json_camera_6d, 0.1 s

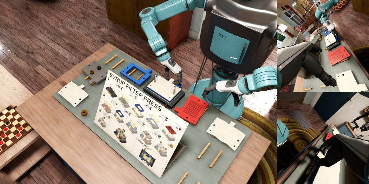R 180 -67 1235, -1 66 76, 79 46 -39, 34, tips 15 22 124, 21 71 125, 4 72 125. L 342 31 972, 3 61 79, 90 32 -28, 96, tips 15 16 121, 21 -110 122, 4 -109 123. Base. Camera 1012, -3 -61 -79
{"right": {"position": [0.180, -0.067, 1.235], "rotation": [0.607, -0.598, 0.524, 0.795, 0.462, -0.394], "gripper": 0.034, "thumb": [0.015, 0.022, 0.124], "index": [0.021, 0.071, 0.125], "middle": [0.004, 0.072, 0.125]}, "left": {"position": [0.342, 0.031, 0.972], "rotation": [0.428, -0.724, 0.541, 0.903, 0.323, -0.283], "gripper": 0.096, "thumb": [0.015, 0.016, 0.121], "index": [0.021, -0.110, 0.122], "middle": [0.004, -0.109, 0.123]}, "base": [0.000, 0.000, 0.000]}

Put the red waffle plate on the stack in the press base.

{"right": {"position": [0.179, -0.072, 1.229], "rotation": [0.607, -0.597, 0.524, 0.795, 0.462, -0.394], "gripper": 0.035, "thumb": [0.015, 0.022, 0.124], "index": [0.021, 0.070, 0.125], "middle": [0.004, 0.072, 0.125]}, "left": {"position": [0.342, 0.030, 0.972], "rotation": [0.428, -0.724, 0.541, 0.903, 0.323, -0.283], "gripper": 0.096, "thumb": [0.015, 0.016, 0.121], "index": [0.021, -0.110, 0.122], "middle": [0.004, -0.110, 0.123]}, "base": [0.000, 0.000, 0.000]}
